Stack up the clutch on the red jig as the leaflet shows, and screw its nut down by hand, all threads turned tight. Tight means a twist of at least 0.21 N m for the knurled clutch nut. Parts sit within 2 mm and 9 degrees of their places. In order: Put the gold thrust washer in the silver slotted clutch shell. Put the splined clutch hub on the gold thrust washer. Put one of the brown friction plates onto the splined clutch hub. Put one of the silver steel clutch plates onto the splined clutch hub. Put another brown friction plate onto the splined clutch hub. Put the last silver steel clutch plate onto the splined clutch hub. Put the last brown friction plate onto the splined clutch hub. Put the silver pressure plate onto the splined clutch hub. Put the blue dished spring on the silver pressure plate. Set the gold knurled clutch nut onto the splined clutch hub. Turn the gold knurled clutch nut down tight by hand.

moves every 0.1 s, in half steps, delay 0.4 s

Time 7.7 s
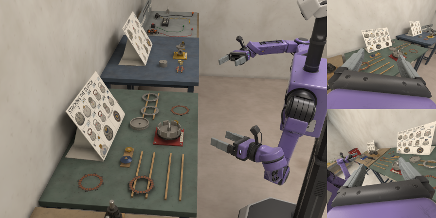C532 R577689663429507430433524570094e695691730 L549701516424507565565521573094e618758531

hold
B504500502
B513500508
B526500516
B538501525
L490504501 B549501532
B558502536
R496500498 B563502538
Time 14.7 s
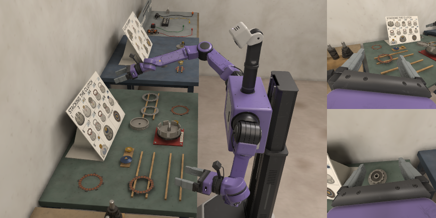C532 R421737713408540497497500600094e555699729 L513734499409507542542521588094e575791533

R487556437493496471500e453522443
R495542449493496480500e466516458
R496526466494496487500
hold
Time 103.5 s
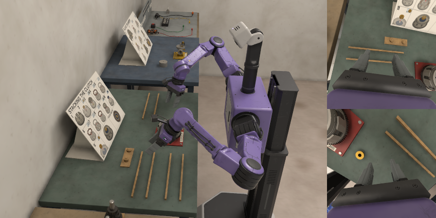C532 R506754663478597492428490569048e570693735 L480737543436577509513499599064e570713479

R519522449510466484500
R515518460508474488500
R509512471505482490500
R505508482503488495500
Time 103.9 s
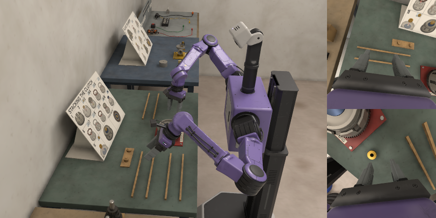C532 R509759653492600496414495550048e559687726 L479737535436577506508499600064e573719478

R505504490
hold
R501500499
hold
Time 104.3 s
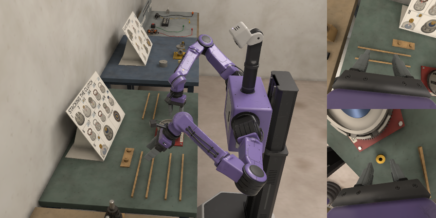C532 R512762646500600500407500536048e550685717 L479737535436577505508500600064e574719478

hold
hold
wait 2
R499514501499500499500
R499528501
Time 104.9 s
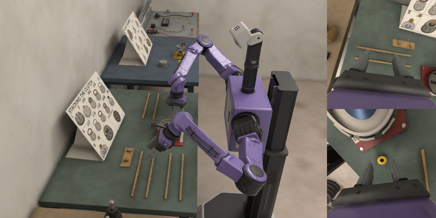C532 R512762645500600500406500535048e550684717 L479737535436577505508500600064e574719478

R499542501
R497546500
R500540500
R500530500
R500520500
R500514500
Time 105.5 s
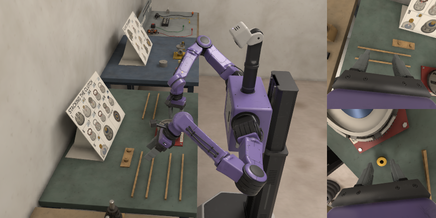C532 R512766646500600500406500535048e548686717 L479736535436577505508500600064e574719478

hold
R500506500
hold
hold
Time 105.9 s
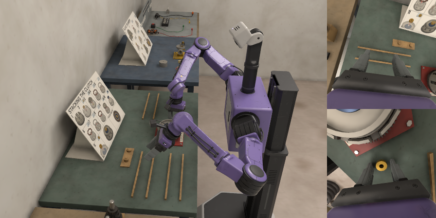C532 R512772646500600500406500535048e546688716 L479736535436577505508500600064e574719478

hold
R500500500500500500472
hold
hold
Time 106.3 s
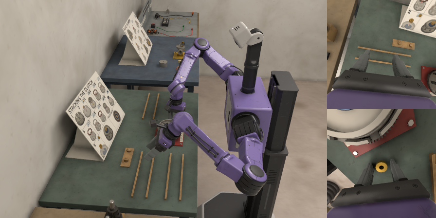C532 R512773646500600500406501535048e546689716 L479737535436577505508500600064e574719478

hold
hold
hold
R500480500500482500500
